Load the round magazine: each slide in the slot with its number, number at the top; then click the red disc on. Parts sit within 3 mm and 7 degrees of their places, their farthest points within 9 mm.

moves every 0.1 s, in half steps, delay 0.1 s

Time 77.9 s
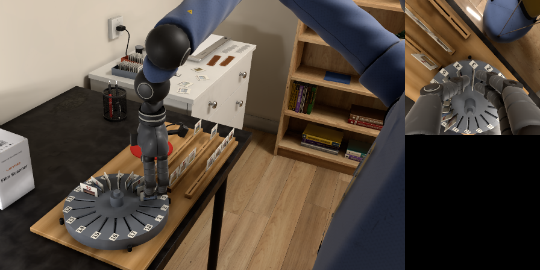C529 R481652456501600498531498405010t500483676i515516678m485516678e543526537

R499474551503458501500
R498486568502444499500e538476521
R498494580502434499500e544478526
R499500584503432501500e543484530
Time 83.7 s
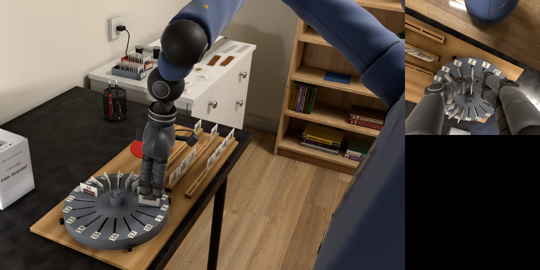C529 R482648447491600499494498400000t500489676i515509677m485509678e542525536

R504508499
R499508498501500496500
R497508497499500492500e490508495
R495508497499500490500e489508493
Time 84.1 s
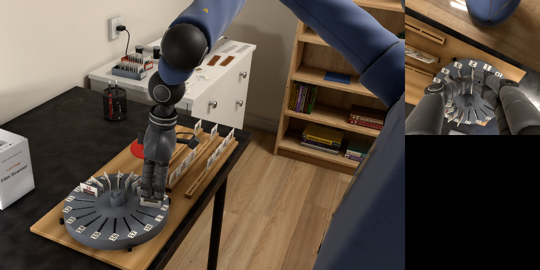C529 R483650447492600499495498400000t500489676i515509677m485509678e541526536

R496508499499500492500
R496508499500500494500
R497510499501500496500
R499510496
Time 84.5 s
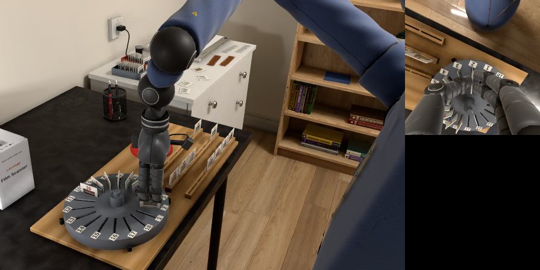C529 R482653447498600498495498400000t500489676i515509677m485509678e539527534

R499510498
R499508498
R501504497
R501500497
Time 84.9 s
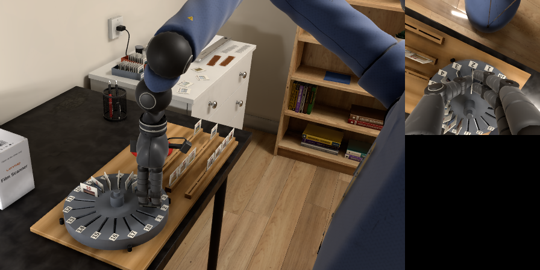C529 R482655447499600498495498400000t500489676i515509677m485509678e538529534

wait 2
Rt500505498i500496498m500496498
Rt500501500i500499500m500499500
Rt500498500i500502500m500502500
Rt500497500i500503500m500503500
Rt500496500i500504500m500504500
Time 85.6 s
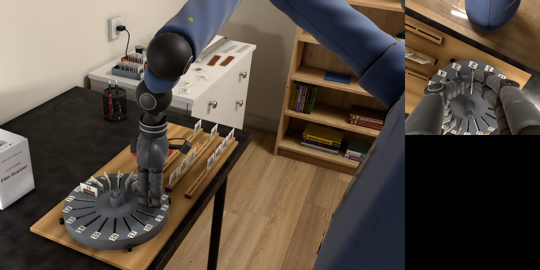C529 R482655447499600498495498400000t500488676i515511678m485510678e538529534

Rt500497500
Ri500503500m500504500
Rt500498500i500502500
R501494497
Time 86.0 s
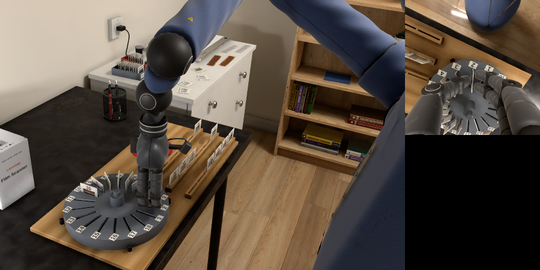C529 R482655447499600498495498400007t500484676i515514678m485514678e538529534

R501488497
R503478503499498498500m500501500
R511468513499492498500i500501500
R522466529500482500500
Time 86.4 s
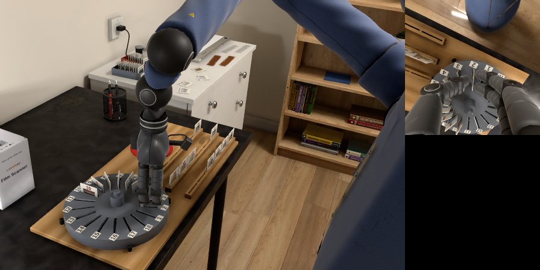C529 R482652448500600498496498400010t500483676i515515678m485516678e539528534

R535476550500472500500e550476539
R547486569502462499500e562478550
R556492585502454499500e574484561
R562498590502450499500e582490566
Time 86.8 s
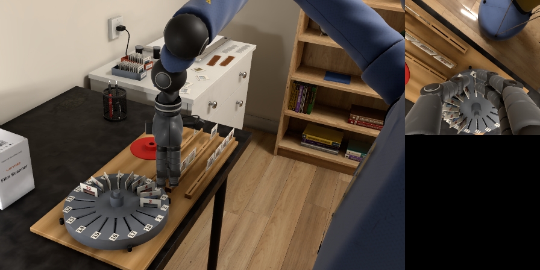C529 R490648461499600499520499402010t500483676i515516678m485516678e550523542

R563498593502448499500e588492567
R563498593502448499500e589496564
R563498593502446499500e593498561
R563498593502446499500e596500558
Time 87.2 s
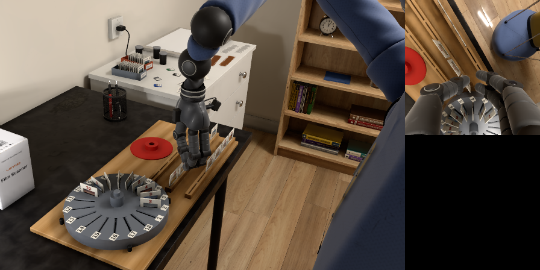C529 R504648482499600499556500417011t500483676i515516678m485516678e569521556

R562498591502448499500e597504555
R559498588502450499500e595508550
R554502577502456499500e585512542
R542508560502466499500e565516532
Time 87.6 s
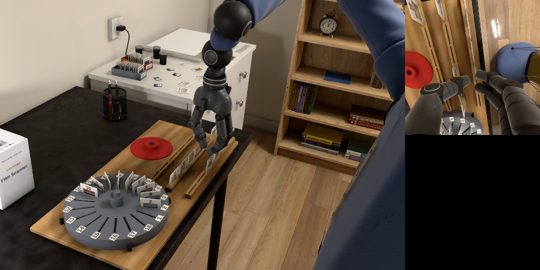C529 R516648500499600499580501440011t500483676i515516678m485516678e591521569

R530518541502476499500
R519526526502484499500
R509526514502490499500
R504522505
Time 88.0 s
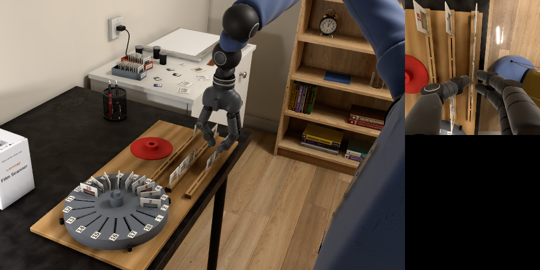C529 R523653511499600500591501458011t500483676i515516678m485516678e601525575

R502516499
R501508497
R501502497
hold
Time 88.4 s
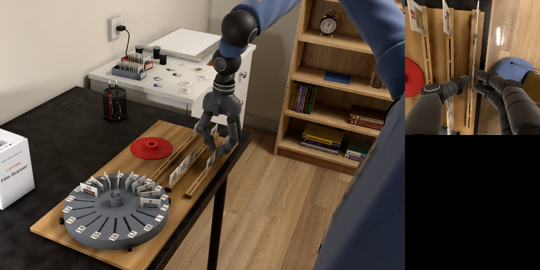C529 R523656512499600500591501459011t500483676i515516678m485516678e600527576

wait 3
Rt500504500i500496500m500495500
hold
Rt500504500i500496500m500495500
Rt500504500i500496500m500495500
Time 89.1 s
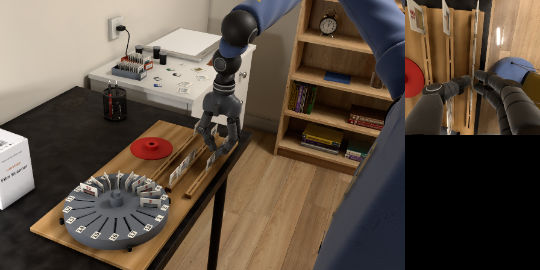C529 R523657512499600500591501459004t500486676i515513678m485512678e600527576

Rt500504500i500496500m500495500
Rt500504500i500496500
Rt500501500i500499500m500499499
Rt500504498i500497499m500496498
Rt500509496i500494497m500492496
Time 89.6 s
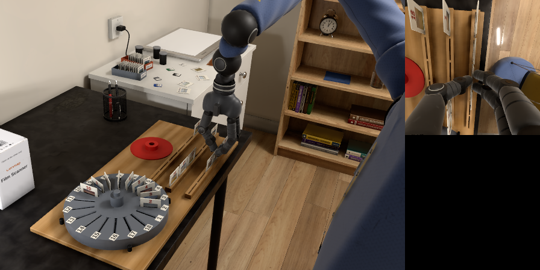C529 R523656512499600500591501459000t500488677i515510678m485510678e600527576

Rt500511494i500492496m500490496
R499490498
R499478498t500511495i500492497m500490496
R501460497e518478492
R501438496
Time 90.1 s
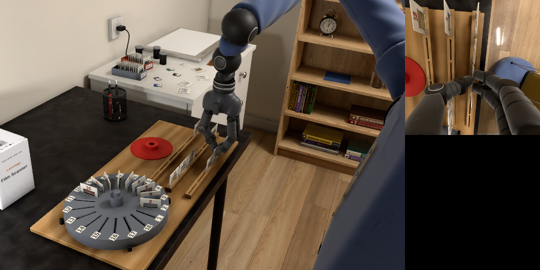C529 R523655512499600500591501459000t500490676i515509677m485509678e601526576

R494432494502502499500
R485444486500506500500
R469462474500512500500
R450478461500522500500e450486476
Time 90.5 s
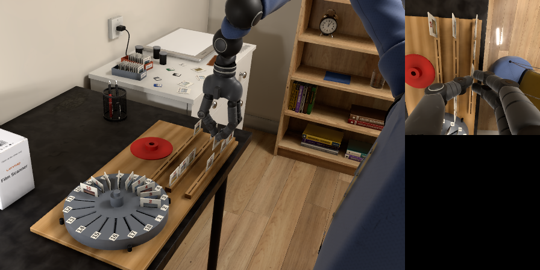C529 R522642510499600500591501458000t500490676i515510678m485509678e604520572

R429488447498530501500e427490468
R417494436498534501500e413498464
R409498430496538501500e406506461
R406498427497540503500e405510459
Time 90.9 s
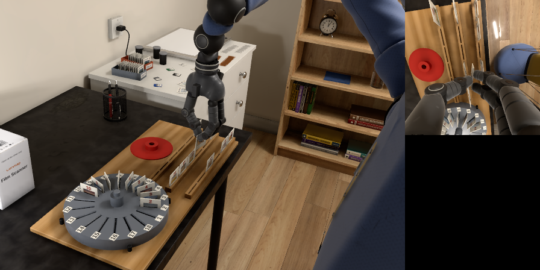C529 R508639500499600500580501440000t500490676i515510678m485509678e589517565

R406498429497540503500e409512457
R406498429497540503500e412516454
R406498429497540503500e416518453
R407498431497538505500e419518450
